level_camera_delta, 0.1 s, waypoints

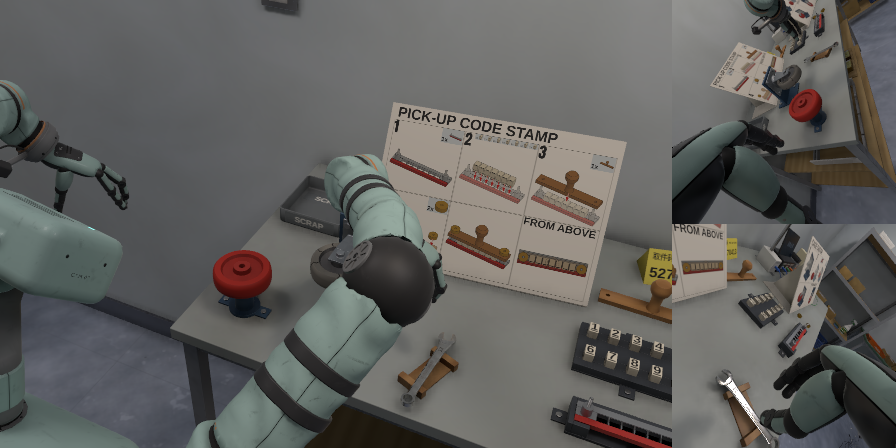R 142 680 746, 2 100 0, 93 -2 -37, 24, tips 12 21 105, 17 58 106, 3 58 106. L -373 626 864, 0 100 -1, -96 0 -27, 81, tips 13 10 103, 18 -89 104, 3 -90 105. Base. Camera 1682, 2 60 80, 100 -3 0

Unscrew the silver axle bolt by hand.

R494481507500503499499t500500500i500500500m500500500 L500500500t500500500i500500500 B499500500
